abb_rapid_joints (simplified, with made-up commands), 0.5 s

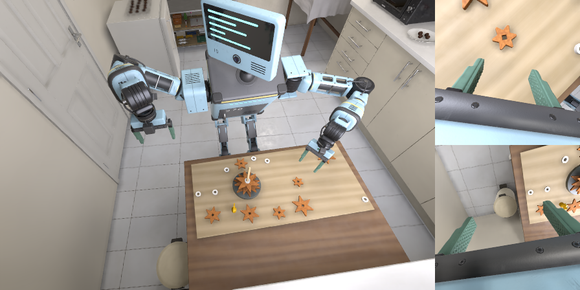R joints 28 126 27 101 131 -102 25, 392 -407 1152, 0 0 -100, 0 100 0, 110. L joints 111 74 -85 127 -93 60 -5, 455 261 853, 25 -38 -89, -83 -56 1, 74. Torso joints 342. Base. Camera 899 -219 1769, -57 4 -82, 14 99 -5
T_ROB_R: MoveAbsJ [28.2,125.9,27.5,100.8,130.6,-101.8,25.3], v10, fine, tool0;
T_ROB_R: g_MoveTo 110.0;
T_ROB_L: MoveAbsJ [111.1,74.4,-85.2,126.6,-92.8,60.4,-4.6], v10, fine, tool0;
T_ROB_L: g_MoveTo 73.9;
Set_torso [341.8];
Set_base [0.0,0.0,0.0];

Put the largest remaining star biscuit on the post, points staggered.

T_ROB_L: MoveAbsJ [106.7,94.4,-84.8,131.4,-88.4,60.4,-17.3], v300, fine, tool0;
